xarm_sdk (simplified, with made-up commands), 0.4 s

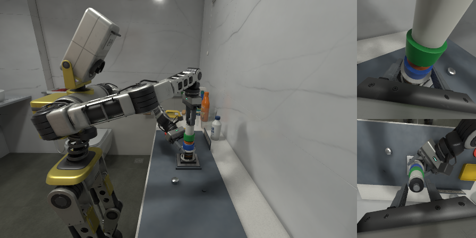R 519 6 249, 0 0 -100, -29 96 0, 46. L 519 5 98, 62 -62 -48, -71 -70 -1, 71. Base. Camera 414 -752 539, 6 93 -35, 100 -5 4
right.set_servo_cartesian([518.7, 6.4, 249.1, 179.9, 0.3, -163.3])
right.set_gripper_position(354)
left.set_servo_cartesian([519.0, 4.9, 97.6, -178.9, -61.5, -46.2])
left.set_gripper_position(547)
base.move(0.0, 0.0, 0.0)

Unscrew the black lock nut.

right.set_servo_cartesian([520.3, 6.3, 247.9, 180.0, 0.1, -214.8])
left.set_servo_cartesian([518.8, 5.8, 83.9, -179.1, -59.9, -45.9])
left.set_gripper_position(464)
